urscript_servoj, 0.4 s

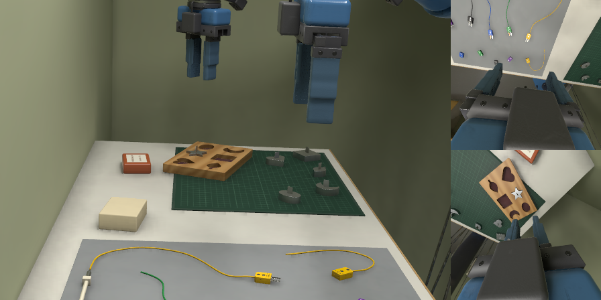R joints -11 37 57 0 -94 -38, 635 -102 171, 0 0 -100, 76 -65 -1, 30. L joints 29 26 87 0 -113 -29, 517 455 232, 0 0 -100, 0 -100 0, 94. Torso joints 793. Camera 667 1276 398, -6 -96 -27, -100 5 5
servoj([-0.2006, 0.6440, 0.9963, 0.0046, -1.6429, -0.6615]) # right
rq_move(175) # right
servoj([0.5022, 0.4492, 1.5210, 0.0026, -1.9690, -0.5015]) # left
rq_move(0) # left
set_torso([0.793])

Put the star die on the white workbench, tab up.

servoj([-0.2541, 0.6892, 0.8798, 0.0008, -1.5681, -0.8733]) # right
servoj([0.5653, 0.4855, 1.4617, 0.0002, -1.9455, -0.5652]) # left
